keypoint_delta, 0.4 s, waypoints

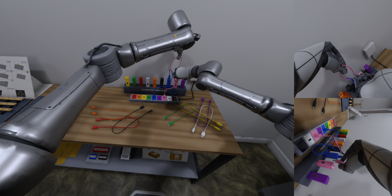R 206 381 625, 6 60 80, -99 -3 10, 0, tips 17 40 134, 18 60 135, 7 48 76, -11 43 67. L 196 263 650, 5 99 13, -38 14 -92, 0, tips 19 -47 123, 20 -57 124, 7 -49 68, -11 -47 60. Base. Head 4 42. Camera 557, 0 68 74, 100 0 0

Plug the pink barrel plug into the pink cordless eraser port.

R500500500t502522492i504478490m500500496r500501495 L500500500498500496502499504t501490496i502511494m500500500r500500500 B500500500 E500500
